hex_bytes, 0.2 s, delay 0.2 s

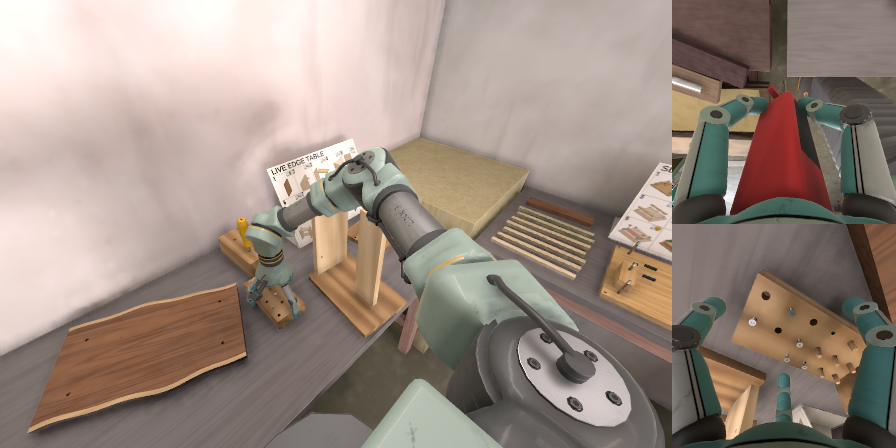R -156 632 483, 0 100 0, -69 0 72, 132, tips 0 -74 146, 64 37 147, -64 37 147. L -559 266 -127, 0 100 0, 28 0 96, 39, tips 0 25 145, 22 -15 146, -28 -12 145. Base. Head -44 38. Camera 1545, 0 61 79, 100 0 0

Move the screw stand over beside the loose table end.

7F8803860800800800110800800800800800800800800800800800800800800800D3D800800800800800800800800800800800800800800
